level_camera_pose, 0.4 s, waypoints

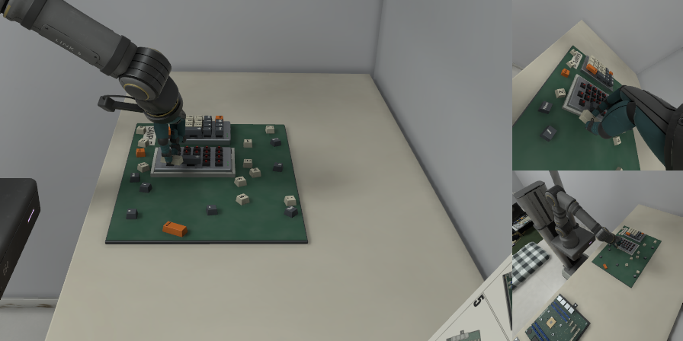R -132 541 1036, 0 100 -1, 32 1 95, 4, tips 13 28 104, 14 51 105, 5 37 54. Base. Camera 607, 1 48 88, 100 -3 0
R467635509500600499532501595004t500500500i500500500m500500500 B500500500

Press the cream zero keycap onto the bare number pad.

R464635522500600499433501574000t501509497i501491497m500501499
